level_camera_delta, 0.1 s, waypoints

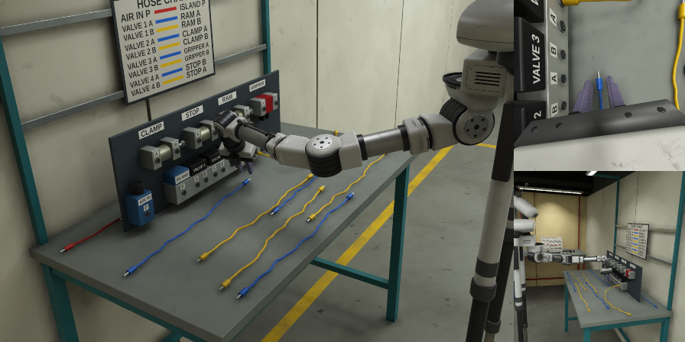R -68 712 1614, 19 87 45, 92 -1 -38, 26. Base. Camera 769, -2 41 91, 100 4 0

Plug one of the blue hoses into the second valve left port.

R494513495502510500500 B500500500
